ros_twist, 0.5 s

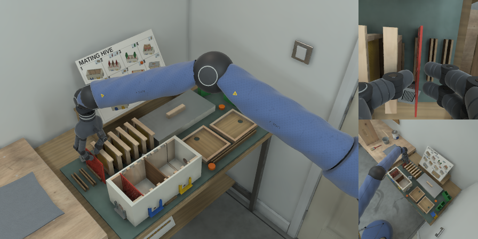R 653 -1047 146, 8 2 -100, 97 24 8, 13, tips 0 -18 176, 15 18 178, -15 17 178. Base. Camera 818 -18 1189, -36 -65 -66, -87 49 -1

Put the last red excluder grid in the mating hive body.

twist: {linear: {x: 0.000, y: -0.001, z: -0.019}, angular: {x: -0.01, y: 0.01, z: 0.00}}
gripper: {position: 0.013}
thumb: {thumb_x: 0.000, thumb_y: 0.000, thumb_z: 0.000}
index: {index_x: 0.000, index_y: 0.000, index_z: 0.000}
middle: {middle_x: 0.000, middle_y: 0.000, middle_z: 0.000}
cmd_vel: {linear: {x: 0.000, y: 0.000}, angular: {z: 0.000}}
